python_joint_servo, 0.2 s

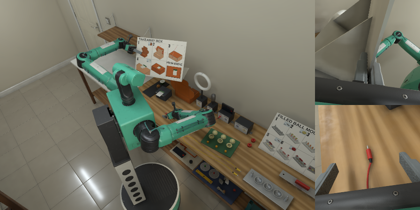R joints 80 -3 -127 92 -3 -4 -97, 395 254 880, -11 80 -59, 99 13 -1, 110. L joints 55 127 -64 101 6 77 -63, 336 573 1348, 54 -81 -24, -64 -58 51, 3. Torso joints 740. Base. Camera -69 -954 2247, 21 69 -69, 91 -40 -12
right.servo_j([1.405, -0.058, -2.216, 1.600, -0.045, -0.066, -1.700])
right.gripper.move(0.110)
left.servo_j([0.966, 2.224, -1.121, 1.769, 0.113, 1.350, -1.093])
left.gripper.move(0.003)
torso.move(0.740)
base.move(0.000, 0.000, 0.000)

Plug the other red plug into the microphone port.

right.servo_j([1.398, -0.068, -2.217, 1.587, -0.045, -0.064, -1.698])
right.gripper.move(0.070)
left.servo_j([0.975, 2.221, -1.129, 1.769, 0.123, 1.351, -1.099])
left.gripper.move(0.000)
